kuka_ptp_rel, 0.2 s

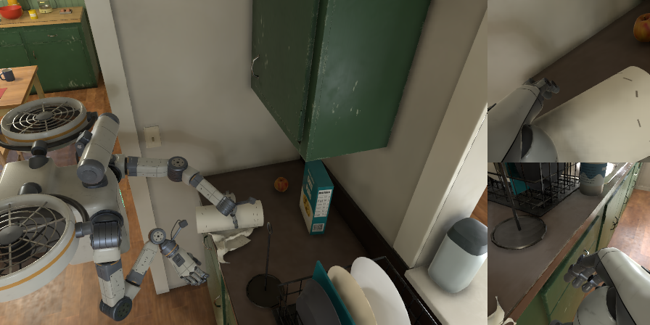R joints -9 18 -38 138 -42 -107 115, 345 -167 960, 56 12 -82, 19 -98 -1, 52, tips 15 14 124, 21 81 125, 4 80 125, -12 81 122, -28 83 109. L joints 82 -5 -99 54 54 -109 142, 536 56 997, 19 12 -97, -13 -98 -14, 96, tips 15 35 108, 21 -129 109, 4 -129 109, -12 -129 106, -30 -123 86. Torso joints 662. Camera 249 -1013 2107, 23 76 -60, 96 -29 1

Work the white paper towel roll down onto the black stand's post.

R: GRIP(52.1)
L: PTP_REL {A1 -2.21, A2 -0.87, A3 -0.77, A4 -3.22, A5 -1.41, A6 2.54, A7 -0.58}
